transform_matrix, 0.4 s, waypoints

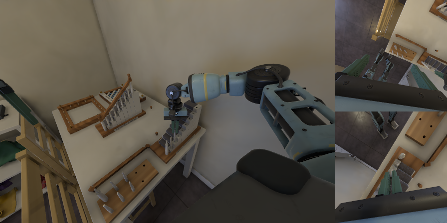R 504 -272 168, -24 12 -96, 47 88 -1, 6. L 440 175 451, 0 0 -100, 47 -88 0, 110. Base. Head -29 38. Camera 174 -42 607, 69 -39 -62, -49 -87 0
right matrix: -0.848 0.472 -0.241 0.504 0.457 0.882 0.118 -0.272 0.268 -0.010 -0.963 0.168; gripper: 0.006
left matrix: 0.885 0.466 -0.003 0.440 0.466 -0.885 0.004 0.175 -0.001 -0.005 -1.000 0.451; gripper: 0.110
base: 0.000 0.000 0.000
head: -0.512 0.663

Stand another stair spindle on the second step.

right matrix: -0.848 0.472 -0.241 0.504 0.457 0.881 0.117 -0.272 0.267 -0.010 -0.964 0.159; gripper: 0.000
